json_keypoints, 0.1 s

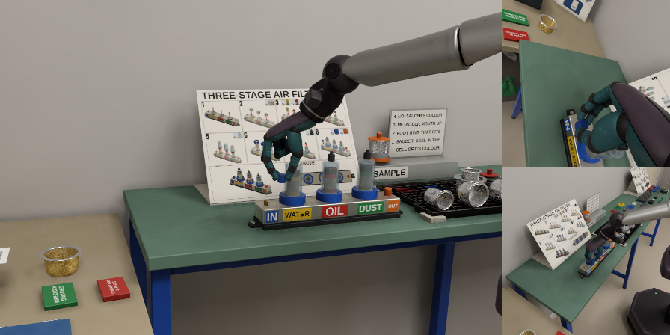R 490 414 127, -1 0 -100, 73 69 -1, 10, tips 16 33 124, 23 57 125, 7 58 125, -10 43 56, -22 42 51. Base. Camera -502 948 409, 88 -41 -23, -42 -91 2
{"arm": {"points": [490.2, 414.5, 247.5, 478.9, 403.8, 127.6, 500.4, 424.2, 127.4], "thumb": [15.6, 32.9, 124.1], "index": [23.5, 57.2, 124.9], "middle": [6.5, 57.9, 125.2], "ring": [-10.2, 43.5, 55.6], "little": [-22.0, 41.6, 50.7]}, "base": [0.0, 0.0, 0.000]}

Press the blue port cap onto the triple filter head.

{"arm": {"points": [537.6, 421.5, 218.2, 530.3, 414.7, 98.2, 544.9, 428.4, 98.2], "thumb": [15.6, 47.9, 119.1], "index": [22.5, 50.1, 122.9], "middle": [6.4, 50.9, 122.2], "ring": [-10.3, 43.7, 55.6], "little": [-21.6, 41.6, 50.6]}, "base": [0.1, 0.1, 0.000]}
